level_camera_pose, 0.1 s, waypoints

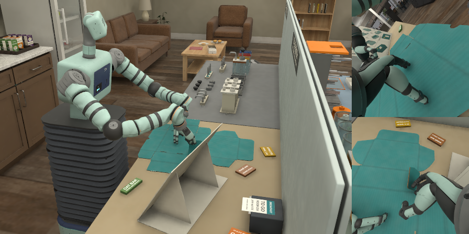R 49 810 1504, -12 76 64, 73 50 -47, 28, tips 13 11 91, 13 67 93, 5 36 62. L 6 866 1631, 0 100 -3, 25 3 97, 81, tips 13 11 103, 18 -89 104, 3 -93 105. Base. Camera 878, 0 41 91, 100 1 0
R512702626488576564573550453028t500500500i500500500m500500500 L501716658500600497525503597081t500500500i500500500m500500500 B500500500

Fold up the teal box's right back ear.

R515712634487581557572547449029i500502499 L501720658500600500523500597076t500491502m501512502 B500500499
